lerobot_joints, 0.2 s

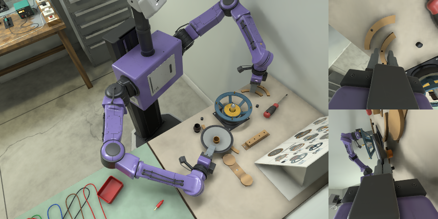R joints 90 52 72 81 18 -84 11, 525 -135 47, -20 95 -25, 5 -25 -97, 7. L joints 142 51 31 106 -40 -83 78, 489 307 30, 0 0 -100, 35 -94 0, 28. Torso joints 609. Base. Camera 743 -567 1000, -45 39 -80, 75 65 -10
{"right_j1.pos": 90.4, "right_j2.pos": 51.9, "right_j3.pos": 72.3, "right_j4.pos": 80.6, "right_j5.pos": 17.5, "right_j6.pos": -84.0, "right_j7.pos": 11.0, "right_grip.pos": 7, "left_j1.pos": 141.9, "left_j2.pos": 50.9, "left_j3.pos": 30.5, "left_j4.pos": 105.7, "left_j5.pos": -39.6, "left_j6.pos": -82.6, "left_j7.pos": 77.6, "left_grip.pos": 29, "t1.pos": 609.0, "forward.pos": 0.0, "left.pos": 0.0, "turn_left.pos": 0.0}

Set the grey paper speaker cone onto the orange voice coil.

{"right_j1.pos": 90.3, "right_j2.pos": 52.0, "right_j3.pos": 72.3, "right_j4.pos": 80.6, "right_j5.pos": 17.5, "right_j6.pos": -84.0, "right_j7.pos": 10.9, "right_grip.pos": 24, "left_j1.pos": 142.0, "left_j2.pos": 50.9, "left_j3.pos": 30.5, "left_j4.pos": 105.8, "left_j5.pos": -39.6, "left_j6.pos": -82.6, "left_j7.pos": 77.6, "left_grip.pos": 29, "t1.pos": 609.0, "forward.pos": 0.0, "left.pos": 0.0, "turn_left.pos": 0.0}
